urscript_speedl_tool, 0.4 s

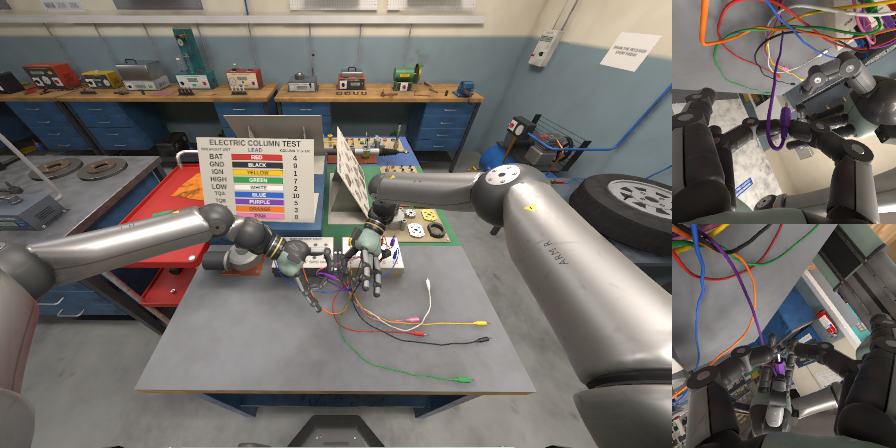R 35 538 337, -47 53 -71, 52 -49 -70, 20, tips 0 -20 128, 23 92 137, 0 18 130, -23 95 135. L -16 514 327, 82 55 -16, 47 -49 73, 6, tips 0 13 128, 23 -79 145, 0 -10 130, -23 -82 144. Base. Head 0 44. Camera 690, 0 70 72, 100 0 0

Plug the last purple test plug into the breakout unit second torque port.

speedl(in_tool([0.121, 0.038, -0.071, 0.02, 0.53, -0.44]), a=5) # right
rq_move(219) # right
set_thumb([0.000, 0.000, 0.000]) # right
set_index([0.000, 0.014, -0.010]) # right
set_middle([0.000, -0.001, 0.003]) # right
set_ring([0.000, 0.006, -0.004]) # right
speedl(in_tool([0.078, 0.021, -0.069, -0.01, 0.39, -0.53]), a=5) # left
rq_move(255) # left
set_thumb([0.000, 0.000, 0.000]) # left
set_index([0.000, 0.004, 0.000]) # left
set_middle([0.000, 0.000, 0.000]) # left
set_ring([0.000, 0.003, 0.002]) # left
set_base([0.000, 0.000, 0.000])
set_head([0.00, 0.00])
